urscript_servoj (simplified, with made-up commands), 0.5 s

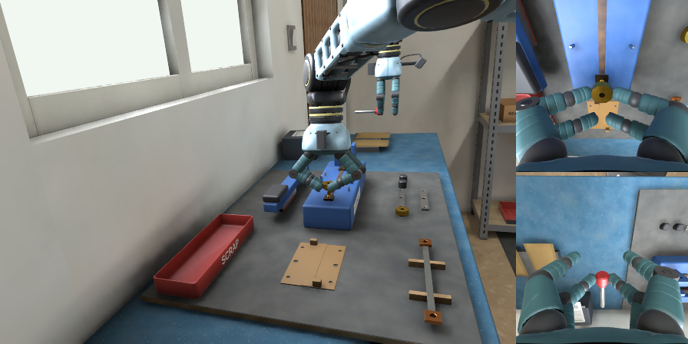R joints 124 36 -127 101 -66 71 128, 483 -162 165, 0 0 -100, -24 97 0, 57, tips 19 -37 131, 19 37 131, -19 16 131, -19 -16 131. L joints 107 53 -121 104 -89 77 -118, 468 282 78, -3 14 -99, -97 -23 0, 20, tips 18 18 108, 19 -18 108, -19 -12 105, -19 13 105. Torso joints 682. Base. Camera 195 865 336, 56 -77 -30, -82 -56 -10
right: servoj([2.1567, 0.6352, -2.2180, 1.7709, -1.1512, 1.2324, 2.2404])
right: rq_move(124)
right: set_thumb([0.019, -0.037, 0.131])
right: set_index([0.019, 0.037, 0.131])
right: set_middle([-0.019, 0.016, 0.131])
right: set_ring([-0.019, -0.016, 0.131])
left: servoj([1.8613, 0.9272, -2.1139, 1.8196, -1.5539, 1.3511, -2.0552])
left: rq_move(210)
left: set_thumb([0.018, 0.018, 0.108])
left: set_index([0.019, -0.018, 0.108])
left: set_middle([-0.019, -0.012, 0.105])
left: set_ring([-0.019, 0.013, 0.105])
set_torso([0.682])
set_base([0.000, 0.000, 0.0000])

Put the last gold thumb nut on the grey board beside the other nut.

right: servoj([2.1554, 0.6347, -2.2186, 1.7706, -1.1523, 1.2307, 2.2406])
right: rq_move(123)
right: set_middle([-0.019, -0.001, 0.124])
right: set_ring([-0.019, 0.001, 0.124])
left: servoj([1.8905, 1.0064, -2.1715, 2.1236, -1.6457, 1.3399, -1.8206])
left: rq_move(243)
left: set_thumb([0.018, 0.015, 0.106])
left: set_index([0.019, -0.012, 0.106])
